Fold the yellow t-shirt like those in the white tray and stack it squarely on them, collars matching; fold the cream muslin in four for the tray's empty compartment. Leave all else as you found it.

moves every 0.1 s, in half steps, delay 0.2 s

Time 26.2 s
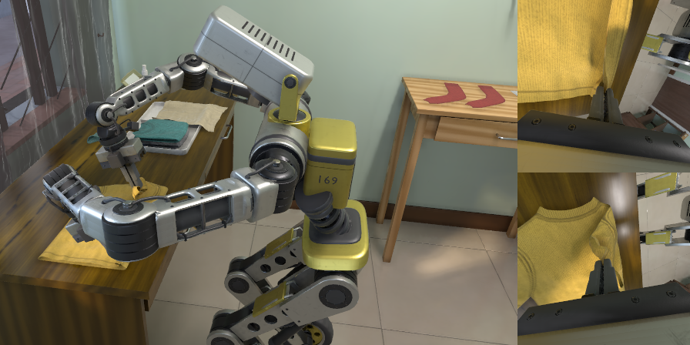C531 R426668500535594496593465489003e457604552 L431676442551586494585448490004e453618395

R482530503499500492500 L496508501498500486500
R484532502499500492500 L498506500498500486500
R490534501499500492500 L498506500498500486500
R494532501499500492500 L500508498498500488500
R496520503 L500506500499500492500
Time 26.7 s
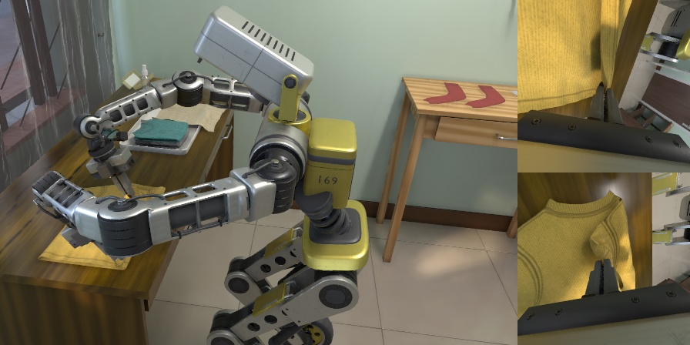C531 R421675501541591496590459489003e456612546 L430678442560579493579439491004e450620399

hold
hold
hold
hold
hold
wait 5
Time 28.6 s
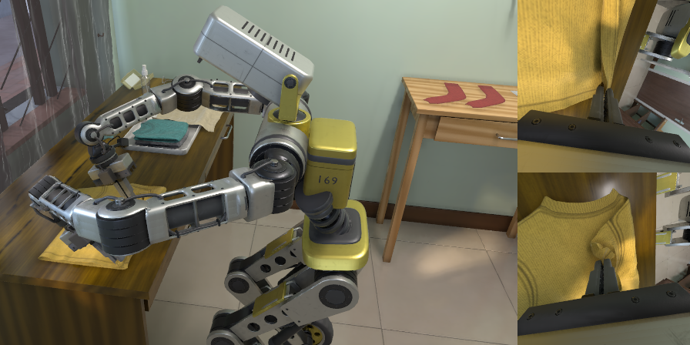C531 R423679501543590495589456489003e455615547 L430679442564576493576435492004e449621401

hold
hold
R500498500500500498521 L498496500502500500518
R500496500e500502498 L496492501e499488504
R498496500e501496496 L494494499500500500500e495482505
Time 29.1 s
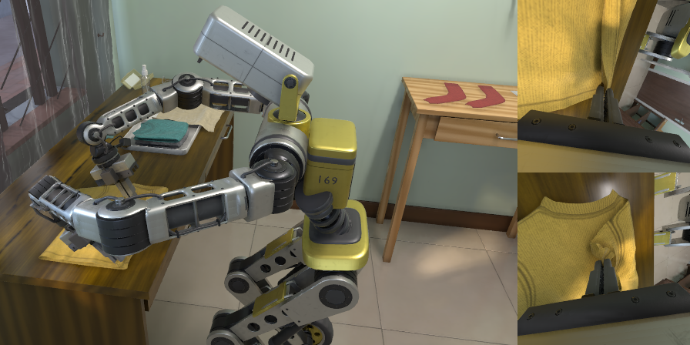C531 R424679501543590495589456489003e455614548 L430679442564576493576435492005e449621401

R496496501e501496494 L494496501e493486507
R494496501 L494498501e497494507
R496498501 L492500501
hold
hold
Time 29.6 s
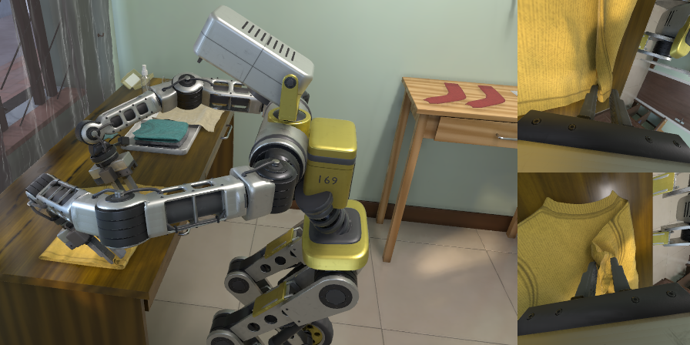C531 R423678501544590495589456489024e455614547 L429677442564576493576435491022e448618402

hold
R498500500 L500500500
R490500501 L494498501
R484500500 L486498502
R480498501 L482498503
R480498503502500502500 L482498503
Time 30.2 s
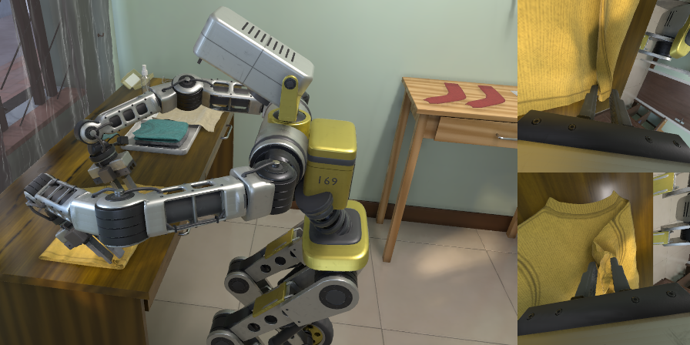C531 R422678501544590495589456489024e455615544 L427677442564576493576435491022e447619404

R478496503501500506500 L482498501501500504500
R478496501501498510500 L480498501501500508500
R476494504502498512500 L478496503501500510500
R478496503502500512500 L480496503501500510500
R480494501500500512500 L482494503500500514500
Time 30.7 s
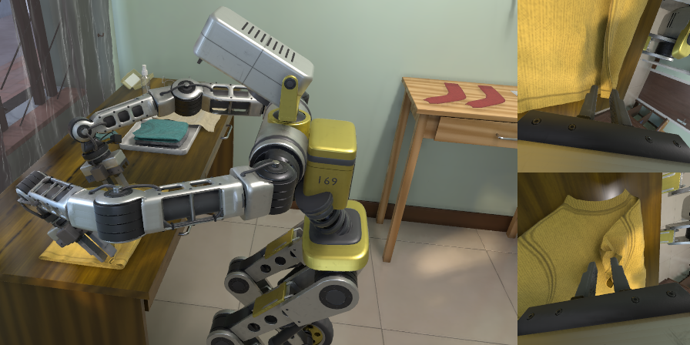C531 R416677502540592496591460489024e456616540 L422677443562579493578438491022e446618406

R484492500502500514500 L486490500501500518500
R486490502502500514500 L486488502503500520500
R486490502502500514500 L486490502503500518500
R486490502500500514500 L486490502503500518500
R486490502500500514500 L486490502503500520500e510480484
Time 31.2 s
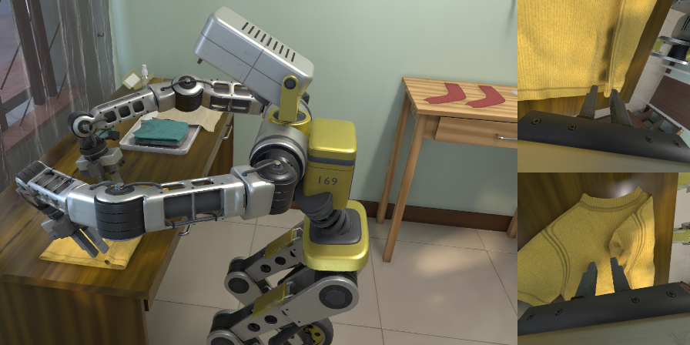C531 R411675502529596497595471489024e456612543 L418674443550587494586450490022e448616403

R488492502502500514500 L488492502501500520500
R490492501502500512500 L492494499501500522500
R492494501502500512500 L494494499503500522500
R490492501502500512500 L494492501503500522500
R490494501501500510500 L492492503503500522500
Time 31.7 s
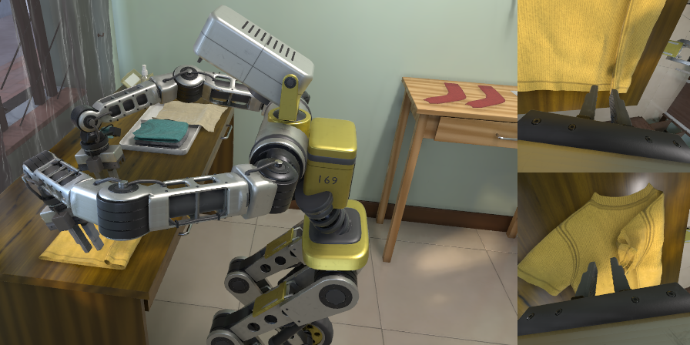C531 R409673503518598498598482489024e456608546 L415672444535594496593465489022e450612400

R490494501501500510500 L492494501503500522500
R490492501502500512500 L494494499503500522500
R492492499500500512500 L494492501502500524500
R490494501500500512500 L492492501502500524500
R490494501501500510500 L492494501503500520500
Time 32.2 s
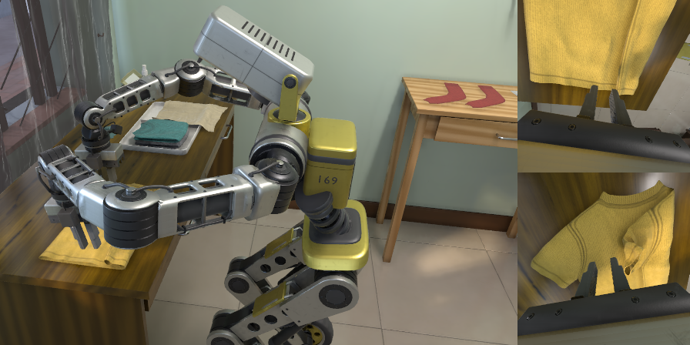C531 R406671503506600500599494489024e457603549 L413670444513599499599487489022e456610392

R496496499501500506500 L496496501502500512500
R500498498
hold
hold
R518502497500500500492
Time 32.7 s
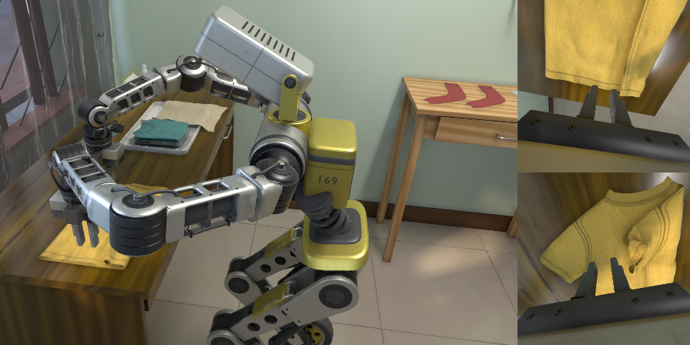C531 R404670503500600500599500489024e458602550 L412669444500600500599500489022e458610389

R536502495
R544502494500502500493
R546502493
R559504491
R571506489e513468520
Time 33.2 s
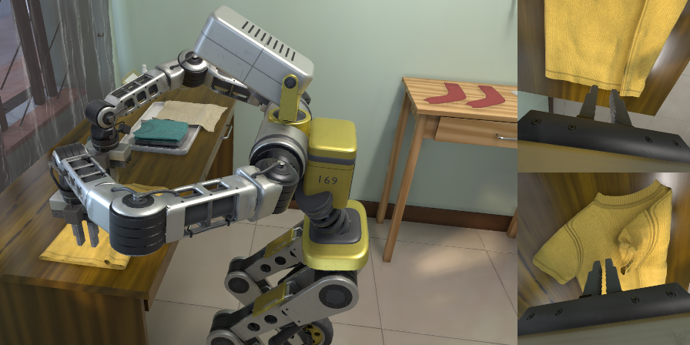C531 R410670502500600500599500488008e459599553 L412669444501600500599499489022e458610389

R571512489
R559518491
R542524494500500498503
R526528498500500498503
R512530498
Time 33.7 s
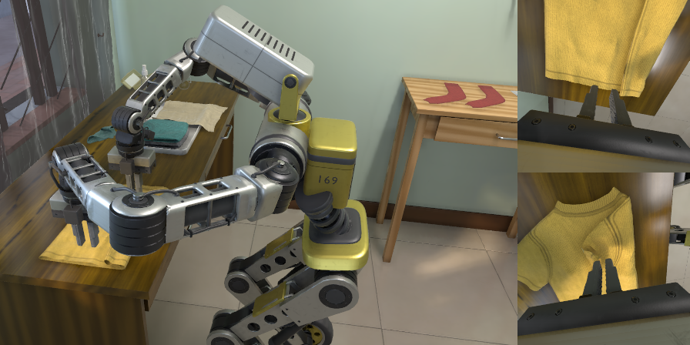C531 R428673500500600500599500488008e461593558 L412669444501600500599499489022e458610389

R500528500500500500497
R486520502
R476510504
R470504504
R468500503
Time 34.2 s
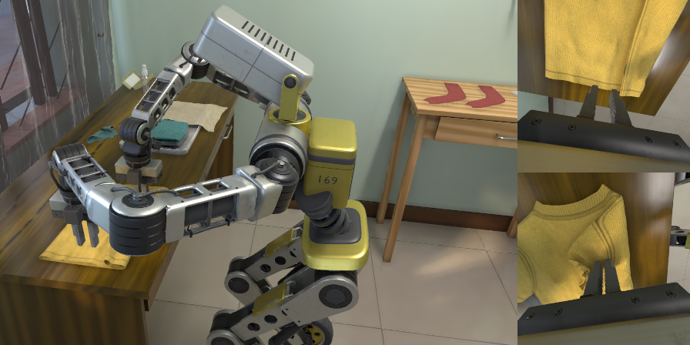C531 R428679500500600500599500488006e460596557 L412669444501600500599499489022e458610389

R466500503
R464502503
R464504505
R464502505
R465502507
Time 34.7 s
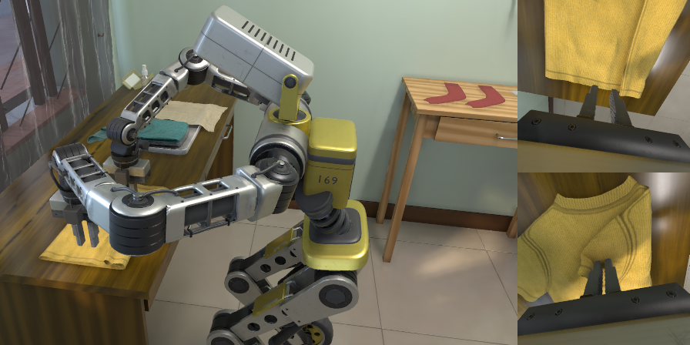C531 R419680501501600500599499488006e458600555 L412669444501600500599499489022e458610389

R465500507
R467500507
R467496507
R469490507
R474482504
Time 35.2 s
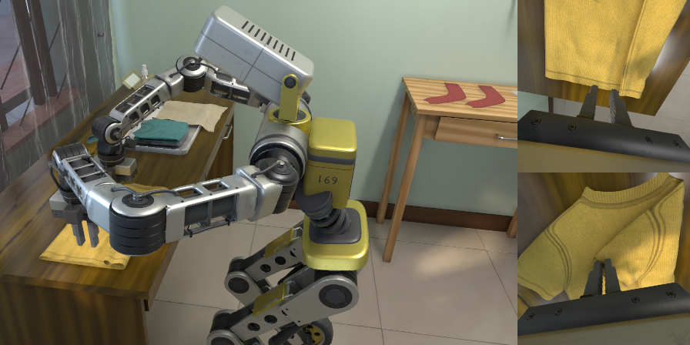C531 R410680502501600500599499488006e457605552 L412669444501600500599499489022e458610389

R480470501
R484462500
R486460502
R492466501
R496478501
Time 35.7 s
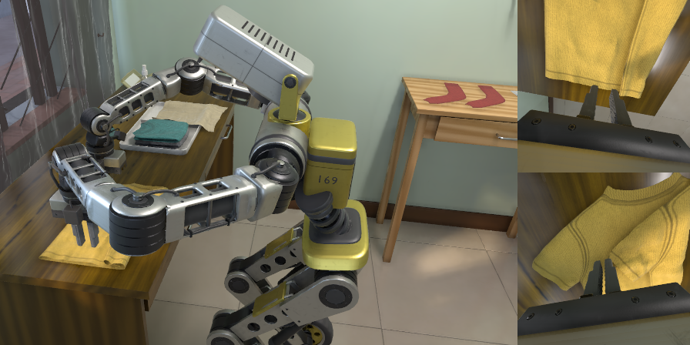C531 R404673503501600500599499488006e457604550 L412669444501600500599499489022e458610389

hold
hold
hold
B504500500
B517500500
B533500500
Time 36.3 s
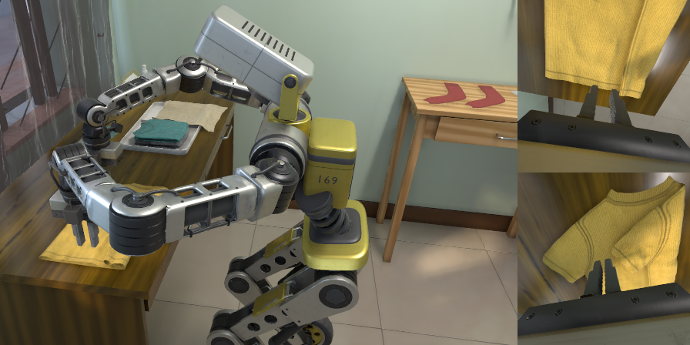C531 R403669503500600500599500488006e457602550 L412669444501600500599499489022e458610389

B544500500
B547500500
B541500500
B528500500
hold
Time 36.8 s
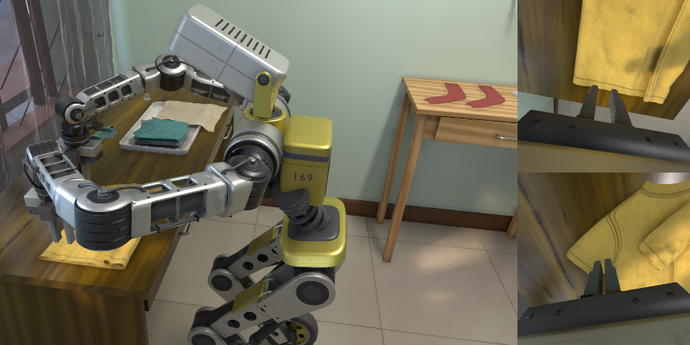C531 R384670506500600500599500488006e437602553 L393669447501600500599499489022e437610392

hold
hold
hold
hold
hold
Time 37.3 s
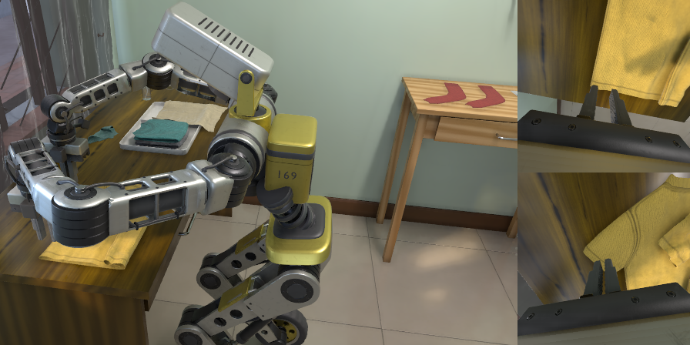C531 R380669507501600500599500488006e434603553 L389669448501600500599499489022e435610393

R496512503500500500524 L498514500500502500506
R491526505500502500500 L494526501
R489532506 L492534501500502500500
R490530503 L492532503500502502500
R494532503 L496532503
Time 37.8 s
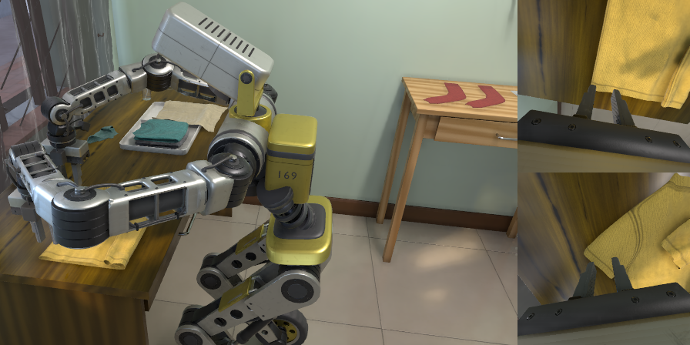C531 R379673508501600500599499487030e433605552 L388673448501600500599499488028e434612393

R498532500 L500532500
R500522500 L500522500
hold
hold
hold
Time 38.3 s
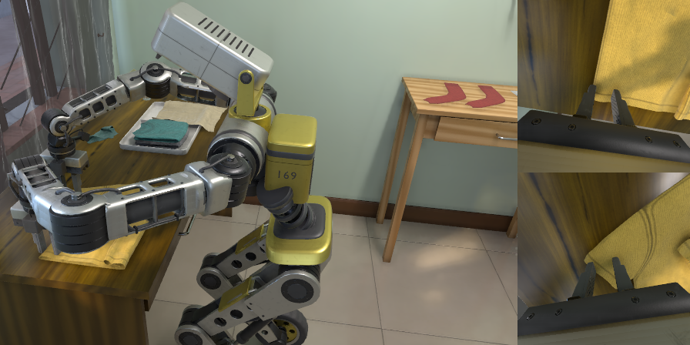C531 R378680508501600500599499487030e433609552 L387680448500600500599500487028e433614394

hold
R500502500 L500502500
R500506500 L500506500
R500510500 L500510498
R500508500 L500508500
R500504500 L500504500
hold
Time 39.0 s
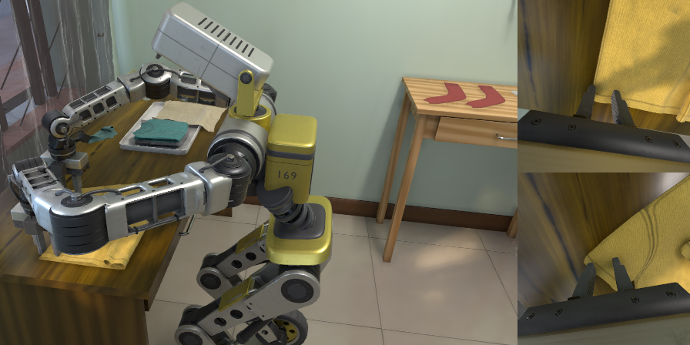C531 R378681508501600500599499487030e432610552 L387681448500600500599500487028e433615394

hold
R500502500 L500502500
R500504500 L500504500
L500504500
R500504500 L500504500
R500506500
L500506500
hold
R500506500
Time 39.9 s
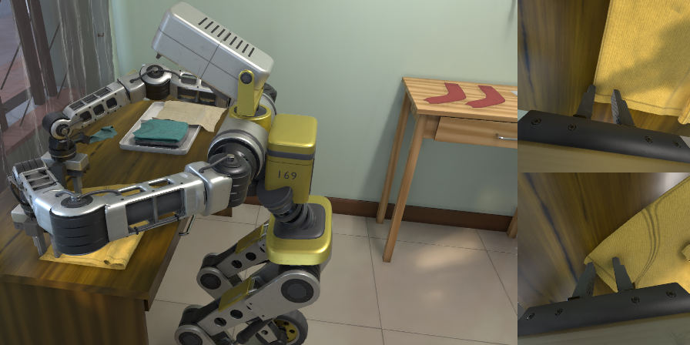C531 R378682508500600500599500487030e432610552 L387682448500600500599500487028e433615394

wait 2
R500506500500500500492 L500506500500500500492
L500508500
R500508500500500500492 L500508500500500500492
L500506500
R500506500500500498494 L500506500500500500495
hold
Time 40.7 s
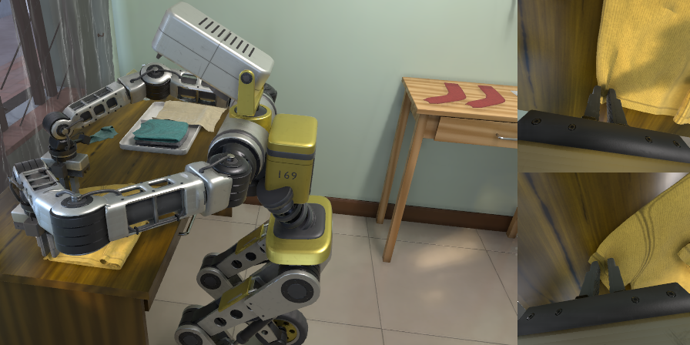C531 R378682508500600500599500487015e432610552 L387682448500600500599500487012e433615394

R500508500500500500497 L500508498500500500497
hold
R500508502500500500497
hold
hold
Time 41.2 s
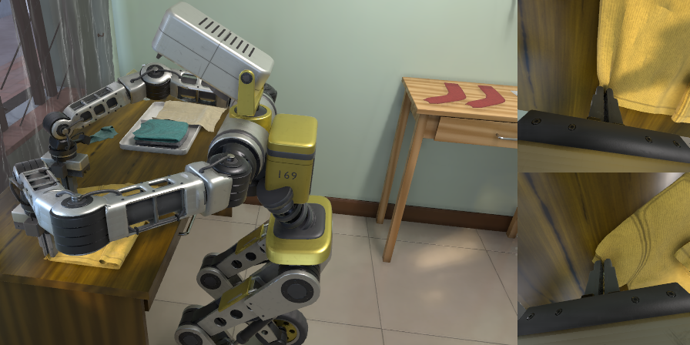C531 R378682508499600500599501487003e432610552 L387682448499600500599501487004e433615394

hold
L500506498
hold
hold
L500508500
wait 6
R502494500502500502500 L500502498503502504500
R504480499503502508500 L500498498503502508500
R508470499504502512500 L502494500502500512500
R514466500502500512500 L504490499502500514500
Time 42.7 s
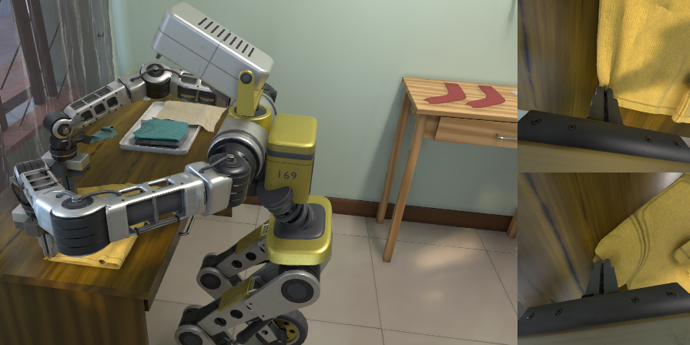C531 R378681508498600500599502487003e433609553 L387682448498600501599502486004e434615393

R518468497502500512500 L506488499502500514500
R522468497502500512500 L506488499502500514500
R528470496501500510500 L506490499502500514500
R530472496501500510500 L508490499502500514500
R534476495502500512500 L510490499502500512500
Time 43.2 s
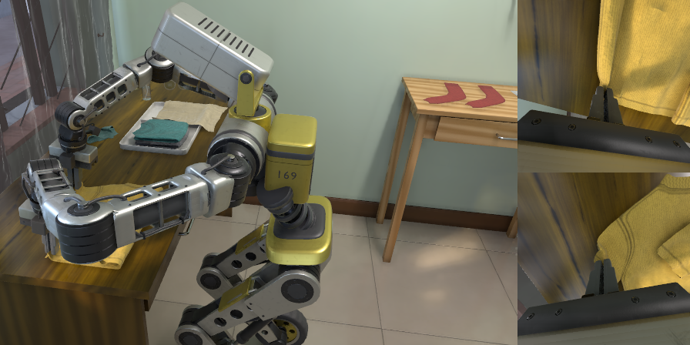C531 R383671507486599503598514486003e436597559 L388679448484599503598516486004e439615388

R538478494502500512500 L510492499502500512500
R540480496502500512500 L510492499502500514500
R540482496502500512500 L512492498502500514500
R542486494501500510500 L512494498502500514500
R544490494501500510500 L512496498502500514500
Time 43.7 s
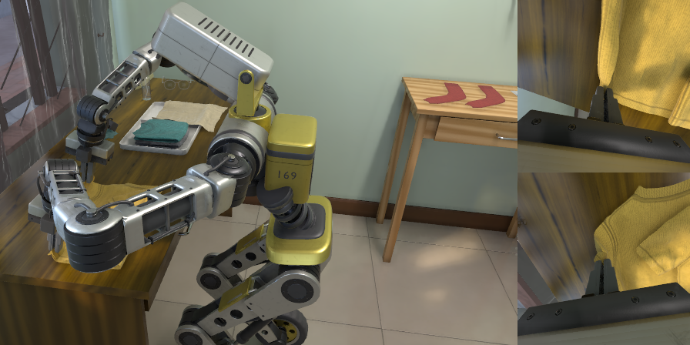C531 R392666506476597504596524487003e440589562 L391676447474596504595527487004e442615385

R544494496502500512500e521464495 L512498498502500514500
R544498496502500512500 L512498498502500514500
R544502496502500512500 L512498498502500514500
R542504494502500512500 L512500498502500514500
R540508494502500512500 L512502498502500512500
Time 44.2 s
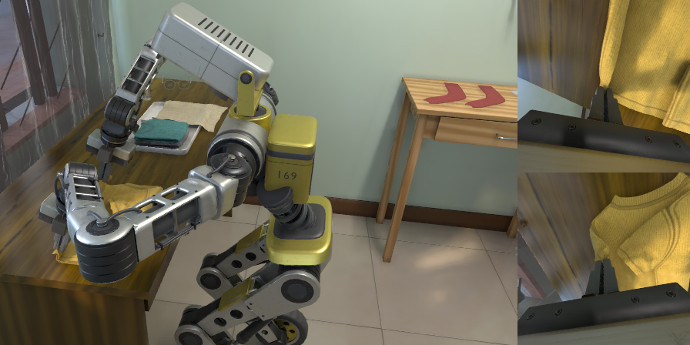C531 R405664505465593505593536487003e446578561 L394675447461592506591540487004e449617380

R538512494502500512500 L512504498502500512500
R534514497502500512500 L510504499502500514500
R532518495502500512500 L508504499502500514500
R528522496502500512500 L508504499502500514500
R524524496502500512500 L508506499502500514500
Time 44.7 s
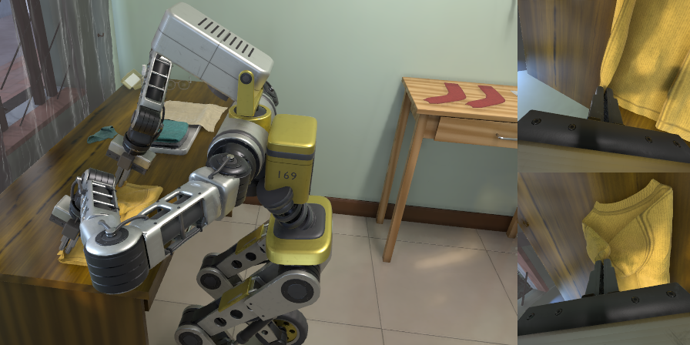C531 R414667503456589507588545488003e448574557 L397676447451587508586550488004e452618377

R520526499502500512500 L506508499500500514500
R516528500502500512500 L504510499502500514500
R512530498502500512500e496508458 L502510500502500514500
R508528499502500512500 L502508500502500512500
R504518499 L500506500501500508500
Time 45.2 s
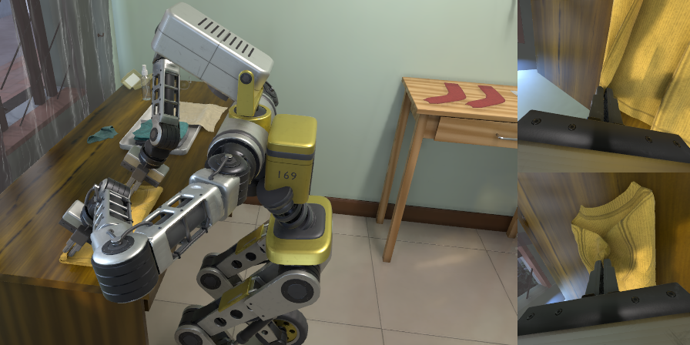C531 R419674503446584508583555488003e448574549 L398678446440580509579560489004e456621375

hold
hold
hold
R500498500500500500517 L502496500500500500519
R500496500 L504492499
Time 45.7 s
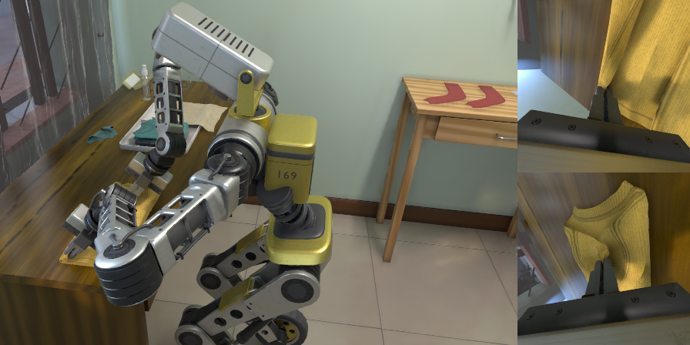C531 R420677503443581508581558489003e447576543 L399679446437577509576564489004e457622375

R502496500 L508494499
R504498499 L508498499
R506498499501500492500 L508498499
R508498499499500482500 L508500499
R510500499496500474500 L510500499
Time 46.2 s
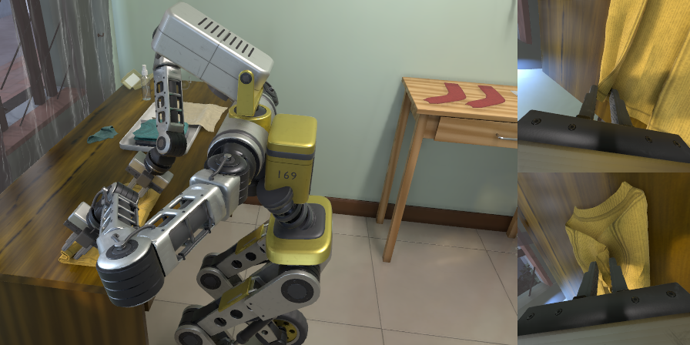C531 R421676502444583508582556489020e448575544 L400678446437577509576564489023e458622374

R514502496494500475500 L512500498
R510502497495500482500 L508500499
L504500499
hold
hold
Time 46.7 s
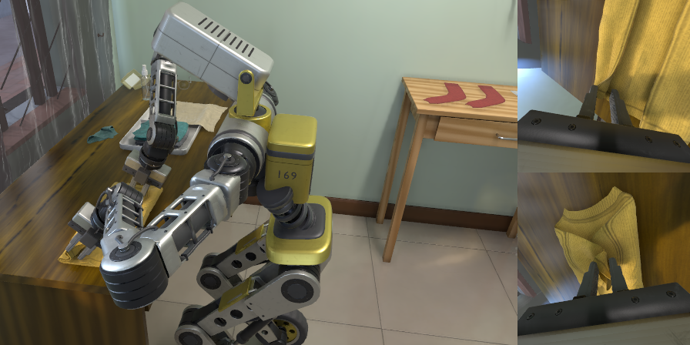C531 R423676502459591506590541487020e446576551 L402677446437577509576564489023e460622374

R510502499501500490500 L504498499496498486500
R520506497499500478500 L510498499494498475500
R524508496496500472500 L514496500495500468500
R524506496496500472500 L518498499495500466500e481478511
R526504498496500472500e489518524 L520500499495500466500
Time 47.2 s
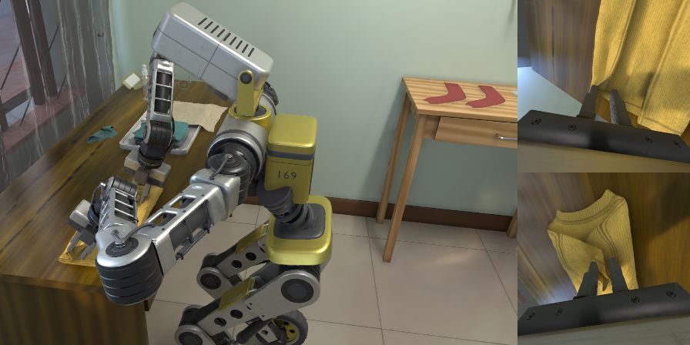C531 R426677502469595505594532487020e445578553 L404677446446584507583554489023e458621374

R526504498496500476500 L522500499495500468500
R528506498498500484500 L526500498497500468500
R528504498499500492500 L528500498497500466500
R526498498 L526496498495500468500
R524492498 L524490498496500470500
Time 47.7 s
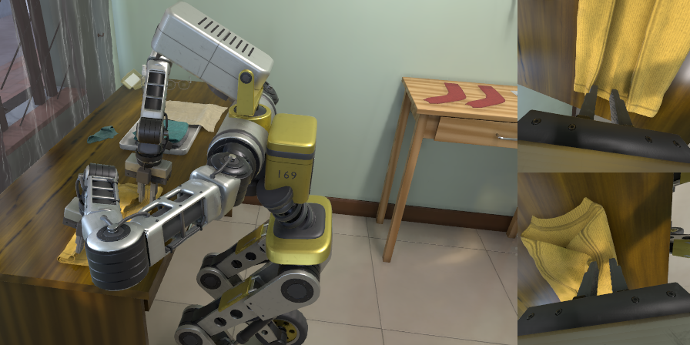C531 R433678501488599502598512486020e443582559 L411677445477597503596523487023e452616378

R520482497 L520480499496500472500
R514468498 L516468498496498474500
R502452500 L510452499498500484500
R496444501 L504442499499500494500
R496462501 L500460500
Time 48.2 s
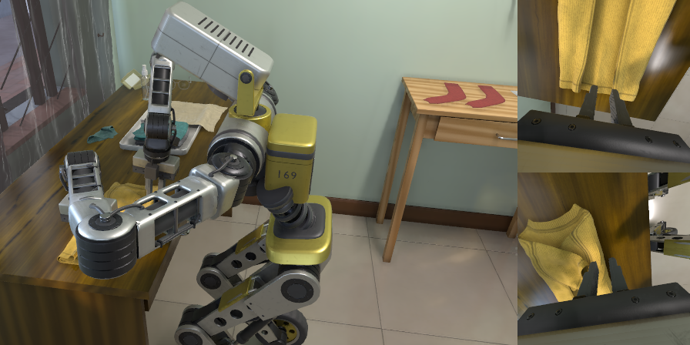C531 R437672500488599502598512486020e445578560 L415670445500600500599500487023e448613380

R498486500
L500500500
L500500500
R498500500500498500510 L499500504500502500508
R499500504502486498500 L493500519500512500500
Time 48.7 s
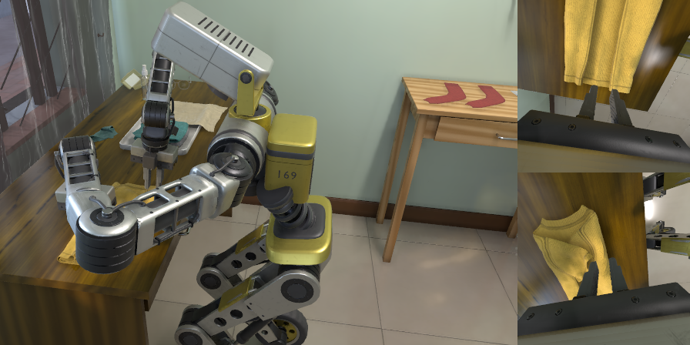C531 R437667501488599502598512486020e447577562 L415665445500600500599500487023e448611381

R499500510502474498500 L489500536500524500500
R500500512502468500500 L486498544500530500500
R500498512504468499500 L487498546500532500500
R500498512504468497500e502504516 L487500546500530500500
R500498512502468498500 L487500546500530500500e467486535
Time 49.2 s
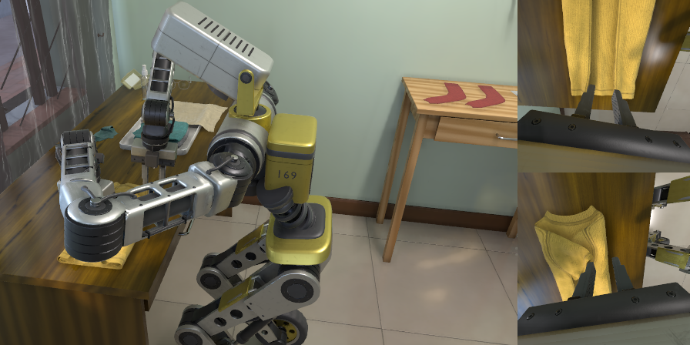C531 R437666503489599502599511508030e446579566 L413664454500600499594500467031e440610387

R500498514502468500500 L486498544502530500500
R500500512504466499500 L484496545500530500500
R500500512504466497500 L486500544500530500500
R500498512504468497500 L487500546500530500500
R500498512502468498500 L487498546502530500500
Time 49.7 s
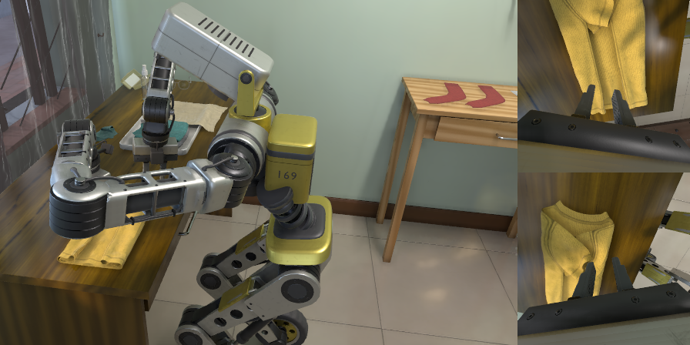C531 R437666506490600501592509538030e446581571 L409664466500600499582499442031e432607398

R500498512502468500500 L486498544502532500500
R500498512504468499500 L486498544500532502500
R500498512504468499500 L486498544500530502500
R500500512504468497500 L487498546500530500500
R500500512502468498500 L487500546500530500500e482494541
